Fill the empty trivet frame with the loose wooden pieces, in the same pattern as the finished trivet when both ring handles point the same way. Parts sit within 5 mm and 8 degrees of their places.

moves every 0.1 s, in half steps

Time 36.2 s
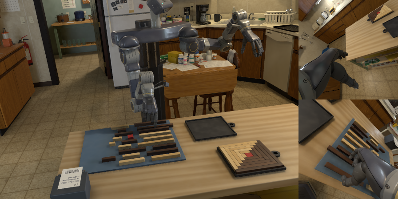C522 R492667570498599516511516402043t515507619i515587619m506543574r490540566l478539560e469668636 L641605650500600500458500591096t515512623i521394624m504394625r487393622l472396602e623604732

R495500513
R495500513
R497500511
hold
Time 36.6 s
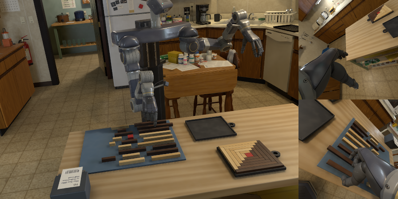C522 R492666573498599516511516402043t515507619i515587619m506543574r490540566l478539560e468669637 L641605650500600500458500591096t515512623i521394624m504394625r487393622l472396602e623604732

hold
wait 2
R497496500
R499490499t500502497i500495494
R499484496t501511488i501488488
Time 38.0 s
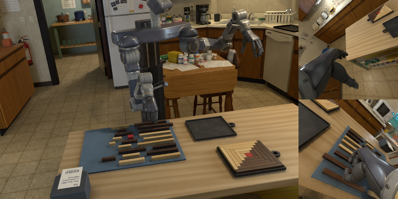C522 R494665566504600501511500401012t517528607i518566608m506543574r490540566l478539560e467670641 L641605650500600500458500591096t515512623i521394624m504394625r487393622l472396602e623604732

Rt500501500i500499500m500501500r500501500
Rt501503500m500500501r500500501
R499500501t500500499
R500512500500502500500t500502499i500496499m500499498r500500499l500500499
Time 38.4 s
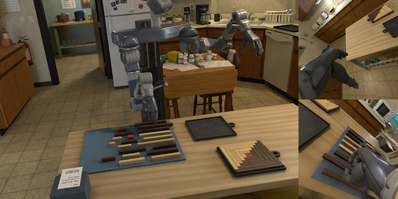C522 R494665566504600501511500401012t517528607i518565608m506544574r490540566l478539560e467670641 L641605650500600500458500591096t515512623i521394624m504394625r487393622l472396602e623604732

R500524500500504500500t500501500i500499500m500500499r500500499l501500500
R499524501t500503499i500497499m500500498r500500498l501500499
R499518501t500501500i500502500m500500501r500500501l500500501
R497514500r500500501
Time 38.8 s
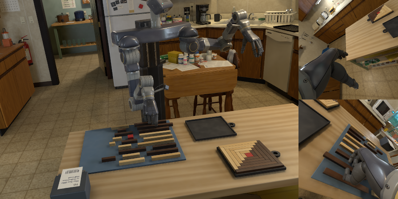C522 R494670566504600501510500400009t517529605i518563607m506543573r490540565l479539559e465670645 L641605650500600500458500591096t515512623i521394624m504394625r487393622l472396602e623604732

R497508500
hold
hold
Rt500503500i500497500
Rt500504500i500496500
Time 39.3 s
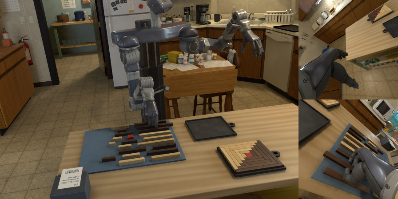C522 R494671566504600501510500400008t517530606i518564607m506543574r490540566l478539560e465670646 L641605650500600500458500591096t515512623i521394624m504394625r487393622l472396602e623604732

Ri500496500
Rt500503500i500495500
Ri500495500
Rt500502500
Rt500499499i500499499r500500499l501500499
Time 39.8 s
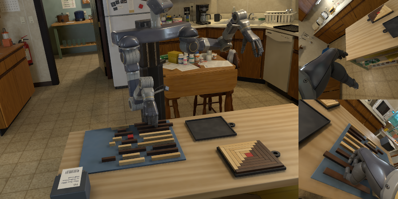C522 R494671566504600500510500400004t517533607i518560608m506543574r490540566l478539560e465670646 L641605650500600500458500591096t515512623i521394624m504394625r487393622l472396602e623604732

Rt501501498i501498498m500500497r500500497l501500497
hold
Rt501503499i501497499m500500497r500500497
Rm500500497r500500497l500500497
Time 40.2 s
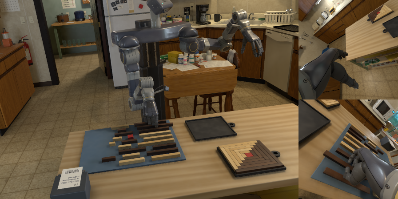C522 R494671566504600501510500400004t518533606i519560608m506543571r490540563l479539557e465670646 L641605650500600500458500591096t515512623i521394624m504394625r487393622l472396602e623604732

Rm500500497
Rm500500497r500500497
Rr500501498l500501499
R499492501m500501498l500501499
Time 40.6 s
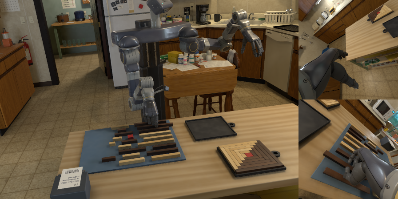C522 R494671566504600501510500400004t518533606i519560608m506543567r490541560l479540554e465670646 L641605650500600500458500591096t515512623i521394624m504394625r487393622l472396602e623604732

R499484501
R499474501
R500466500
R520470492
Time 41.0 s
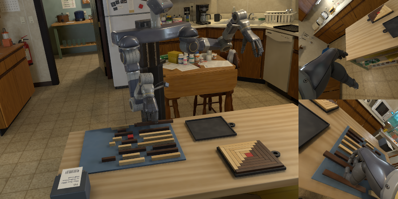C522 R495665566504600500509500400004t518533606i519560608m506544566r490541560l478540554e467670642 L641605650500600500458500591096t515512623i521394624m504394625r487393622l472396602e623604732

R546478485
R576484473
R600484464500498500500
R612486459
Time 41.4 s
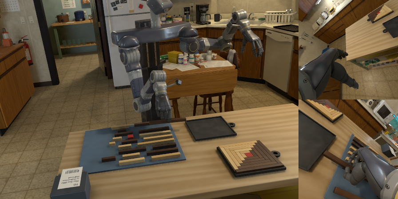C522 R514661559504600501511500401004t518533606i519560608m506544566r490541560l478540554e474666630 L641605650500600500458500591096t515512623i521394624m504394625r487393622l472396602e623604732

R613490460499498499500
R613494460
R613496460500498497500
R613500460
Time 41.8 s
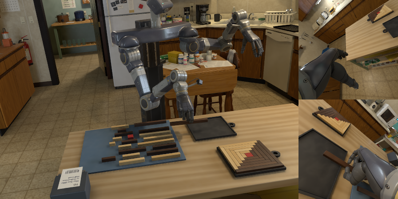C522 R537660551504600501512501401004t518533606i519560608m506544566r490541560l478540554e487658619 L641605650500600500458500591096t515512623i521394624m504394625r487393622l472396602e623604732

R610504460
R605508463497498497500
R595510467
R573510473
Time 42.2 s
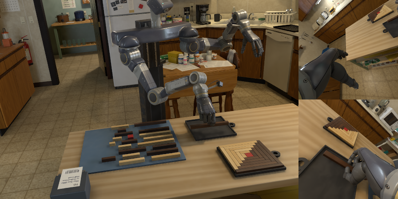C522 R561662543504600501513501401004t518533606i519560608m506544566r490541560l478540554e499647612 L641605650500600500458500591096t515512623i521394624m504394625r487393622l472396602e623604732

R553510481500498497500
R526508490
R506504497
hold
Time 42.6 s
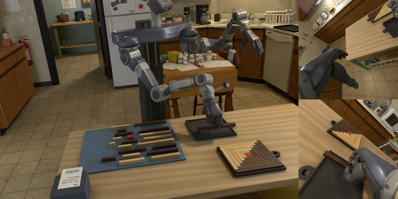C522 R569664541505600501514501401004t518533606i519560608m506544566r490541560l478540554e503642610 L641605650500600500458500591096t515512623i521394624m504394625r487393622l472396602e623604732

R496500501499500499500
R496500498
R486510483498500504500
R477520467498500510500
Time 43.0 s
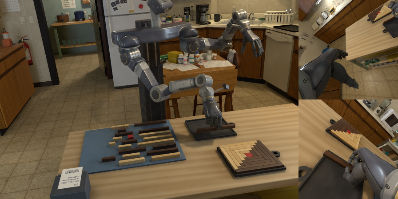C522 R567666538503600500513500401004t518533606i519560608m506544566r490541560l478540554e503642610 L641605650500600500458500591096t515512623i521394624m504394625r487393622l472396602e623604732

R481522474497498508500
R490520490498498504500
R499512499
R501502501
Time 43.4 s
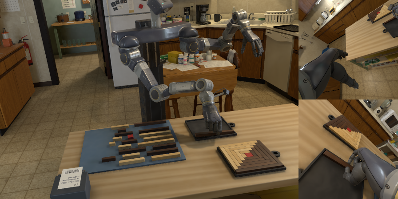C522 R566670535500600500514500401004t518533606i519560608m506544566r490541560l478540554e502641609 L641605650500600500458500591096t515512623i521394624m504394625r487393622l472396602e623604732

R504498502
R504498502
R500502503500500497500
R497506503500500492500
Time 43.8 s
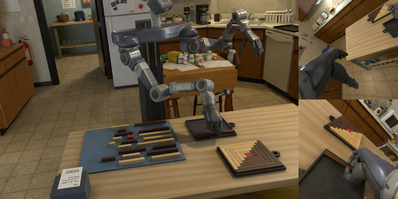C522 R567670535501600500514500401004t518533606i519560608m506544566r490541560l478540554e503641609 L641605650500600500458500591096t515512623i521394624m504394625r487393622l472396602e623604732

R496508501500500492500
R497506500502500493500
R499502499
R497500497
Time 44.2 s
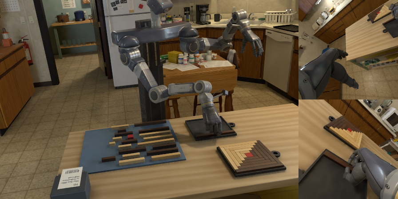C522 R567671535506600501514500401004t518533606i519560608m506544566r490541560l478540554e501643610 L641605650500600500458500591096t515512623i521394624m504394625r487393622l472396602e623604732

R499500496
R499500496
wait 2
Rt500502499r500501499
Rt500501500i500499500
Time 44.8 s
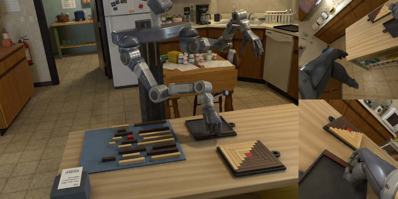C522 R567671534506600501514500401004t518533606i519560608m506544566r490542559l478540554e502642609 L641605650500600500458500591096t515512623i521394624m504394625r487393622l472396602e623604732

Rt500499500i500501500r500499500
Rt500498500i500502500r500499501
Rt500496500i500504500
Rt500497500i499505500m500500502r500500502l500500501
Rm500499505l500500503
